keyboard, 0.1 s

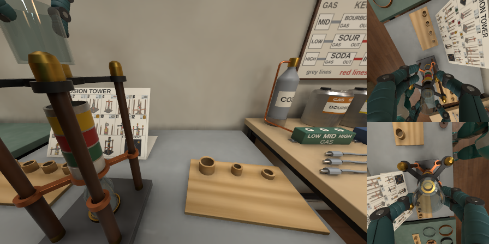R -193 -64 195, 0 100 0, -11 0 -99, 50, tips 0 -34 145, 12 34 147, -12 33 147. L -341 -126 257, -1 100 0, 43 1 90, 34, tips 0 26 146, 12 -25 147, -12 -25 146. Base. Head 1 23. Camera 1076, 0 39 92, 100 0 0

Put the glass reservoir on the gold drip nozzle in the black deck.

R> z3 thumb 0 -1 0 index 0 1 0 middle 0 1 0 L> x1
